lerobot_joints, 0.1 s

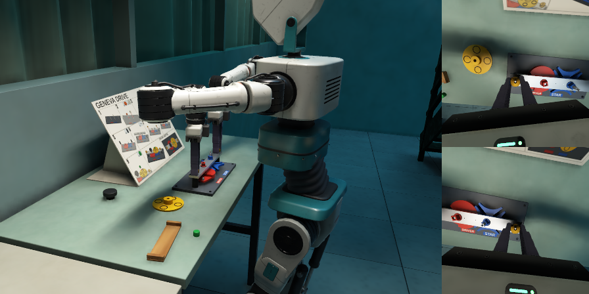R joints 92 19 -98 110 -91 83 -105, 364 -24 74, 0 0 -100, 28 -96 0, 25. L joints 89 60 -96 137 84 -85 105, 306 212 75, 0 0 -100, 46 -89 0, 25. Torso joints 390. Base. Camera -357 1173 541, 48 -82 -31, -86 -51 3
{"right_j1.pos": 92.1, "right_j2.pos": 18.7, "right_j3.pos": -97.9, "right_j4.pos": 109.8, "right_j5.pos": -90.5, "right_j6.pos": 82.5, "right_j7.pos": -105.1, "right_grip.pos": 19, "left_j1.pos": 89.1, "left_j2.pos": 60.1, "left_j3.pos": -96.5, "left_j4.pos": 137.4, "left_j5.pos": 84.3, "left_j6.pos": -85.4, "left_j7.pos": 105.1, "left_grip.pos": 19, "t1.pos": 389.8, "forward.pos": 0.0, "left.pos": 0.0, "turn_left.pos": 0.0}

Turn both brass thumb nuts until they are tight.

{"right_j1.pos": 93.2, "right_j2.pos": 18.1, "right_j3.pos": -99.2, "right_j4.pos": 109.5, "right_j5.pos": -89.7, "right_j6.pos": 81.7, "right_j7.pos": -78.1, "right_grip.pos": 0, "left_j1.pos": 89.8, "left_j2.pos": 60.0, "left_j3.pos": -97.5, "left_j4.pos": 137.4, "left_j5.pos": 84.3, "left_j6.pos": -84.8, "left_j7.pos": 78.1, "left_grip.pos": 0, "t1.pos": 390.5, "forward.pos": 0.0, "left.pos": 0.0, "turn_left.pos": 0.0}
